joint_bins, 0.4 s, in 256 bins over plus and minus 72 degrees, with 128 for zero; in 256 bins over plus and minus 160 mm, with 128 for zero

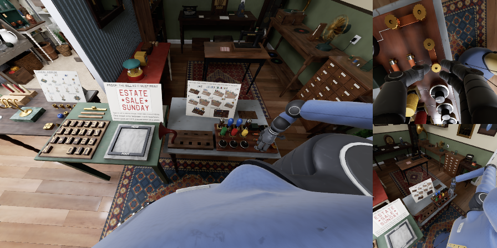R joints 88 102 -124 121 -58 -18 -34, 312 -648 72, -1 1 -100, -74 67 1, 23, tips 0 -24 177, 15 22 178, -15 22 178. Torso joints 849. Base. Head -20 54. Camera 120 -35 878, 55 -19 -81, -34 -94 -1

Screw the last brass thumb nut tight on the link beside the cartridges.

125 127 130 129 129 127 53 39 128 128 128 128 128 128 128 128 128 128 128 128 128 128 128
